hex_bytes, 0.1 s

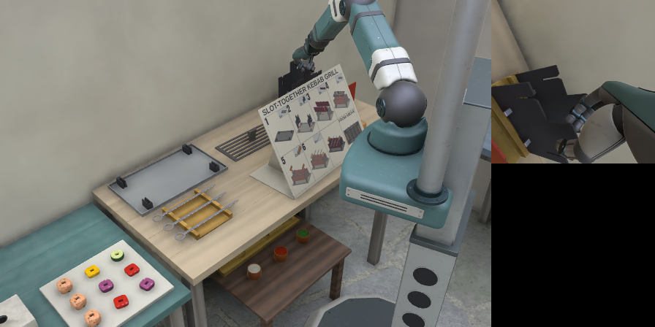R 220 874 1822, 36 86 36, -72 1 69, 24, tips 15 27 124, 21 66 125, 4 67 126. Base. Camera 1042, -1 59 81, 100 2 0

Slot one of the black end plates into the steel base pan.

807801807800800800BF1800800800800800800800800800800800800
